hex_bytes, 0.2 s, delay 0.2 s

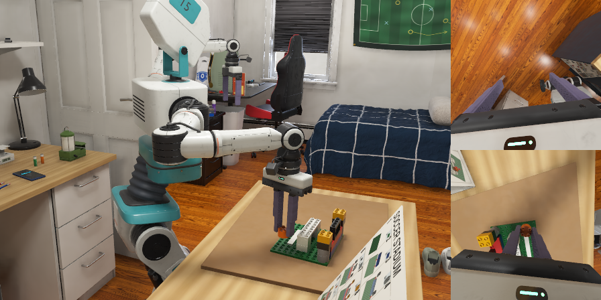R 166 525 1049, 0 100 0, -71 0 70, 30. L 34 344 2055, 0 100 0, 41 0 -91, 128. Base. Camera 610, 0 28 96, 100 -1 0

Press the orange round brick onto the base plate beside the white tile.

6A288486F7FD8096C6FFF800800800800800800000800800800
